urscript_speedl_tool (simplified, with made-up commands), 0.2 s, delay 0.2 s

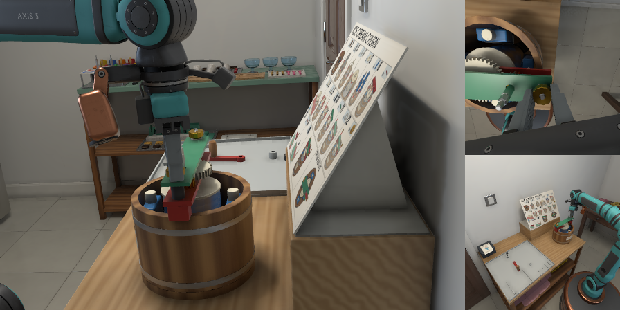R -103 254 708, 0 100 0, 20 0 -98, 25. Camera 1284, -2 32 95, 100 7 0

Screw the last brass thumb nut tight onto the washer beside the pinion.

speedl(in_tool([0.000, 0.000, -0.001, 0.00, -0.01, -2.04]), a=5)
rq_move(162)
